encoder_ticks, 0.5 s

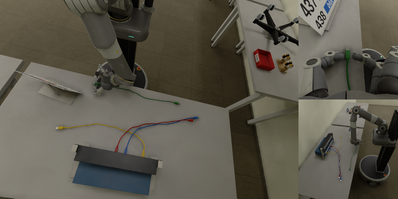R joints 4 58 21 127 123 -74 111, 374 -87 12, -13 -71 -69, -99 7 11, 22, tips 0 -24 158, 30 122 159, 0 21 160, -30 119 162. Torso joints 768. Base. Camera 801 163 820, -42 12 -90, -11 98 18
2098,2705,2290,3495,3450,1206,3315,22,0,-24,158,30,122,159,0,21,160,-30,119,162,768,0,0,2048

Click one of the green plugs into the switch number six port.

2098,2702,2290,3501,3449,1208,3317,6,0,-17,158,30,125,157,0,12,160,-30,125,157,768,0,0,2048
